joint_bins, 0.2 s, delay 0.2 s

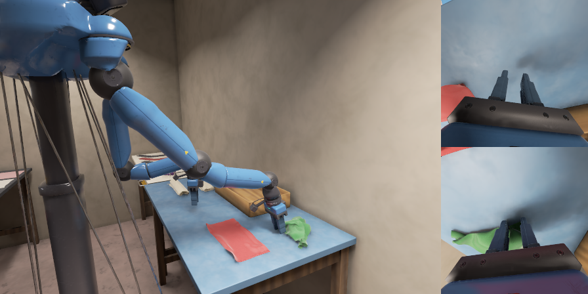R joints -5 35 41 -1 -63 6, 666 -170 15, 24 0 -97, 0 100 0, 28. L joints -9 -6 108 0 -102 -17, 395 168 63, 0 0 -100, 43 90 0, 29. Torso joints 736. Base. Camera 92 -985 541, 36 92 -17, 93 -37 -4

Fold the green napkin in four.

128 130 124 127 130 128 51 128 128 128 128 128 128 79 128 128 128 128
